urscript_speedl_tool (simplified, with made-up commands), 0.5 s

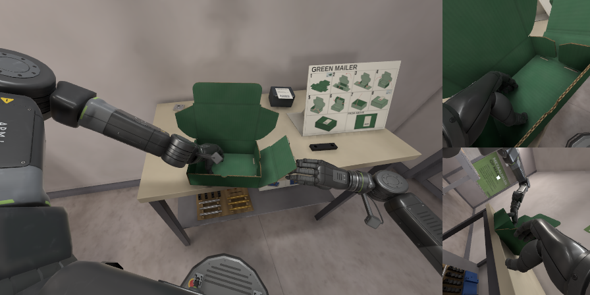R 247 457 278, -61 66 43, -75 -66 -6, 56, tips 15 11 124, 21 82 125, 4 82 125, -13 83 122, -28 85 109. L -23 485 353, 20 98 -4, -39 4 -92, 64, tips 15 -8 124, 21 -87 126, 4 -86 125, -12 -88 121, -28 -90 109. Base. Head 13 45. Camera 1384, -1 73 68, 100 1 0

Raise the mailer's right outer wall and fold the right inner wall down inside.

right: speedl(in_tool([-0.090, 0.110, 0.010, 0.24, 0.42, -0.05]), a=5)
right: rq_move(107)
right: set_thumb([0.000, 0.000, 0.000])
right: set_index([0.000, 0.000, 0.000])
right: set_middle([0.000, 0.000, 0.000])
right: set_ring([0.000, 0.000, 0.000])
right: set_little([0.000, 0.000, 0.000])
left: speedl(in_tool([0.000, -0.001, 0.001, 0.00, 0.00, 0.00]), a=5)
left: rq_move(86)
left: set_thumb([0.000, 0.000, 0.000])
left: set_index([0.000, 0.000, 0.000])
left: set_middle([0.000, 0.000, 0.000])
left: set_ring([0.000, 0.000, 0.000])
left: set_little([0.000, 0.000, 0.000])
set_base([0.000, 0.000, 0.000])
set_head([0.00, 0.00])
